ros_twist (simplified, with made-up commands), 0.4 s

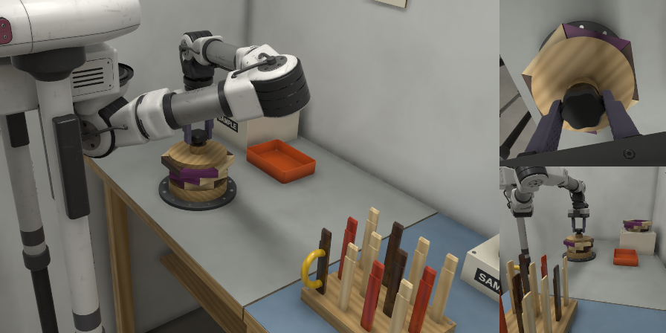R 521 96 1014, 0 0 -100, 100 -5 0, 47. Base. Camera -135 -939 1587, 55 69 -47, 80 -60 5

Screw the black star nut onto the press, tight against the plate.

twist: {linear: {x: 0.000, y: 0.000, z: -0.001}, angular: {x: 0.00, y: 0.02, z: -2.02}}
gripper: {position: 0.037}
cmd_vel: {linear: {x: 0.000, y: 0.000}, angular: {z: 0.000}}
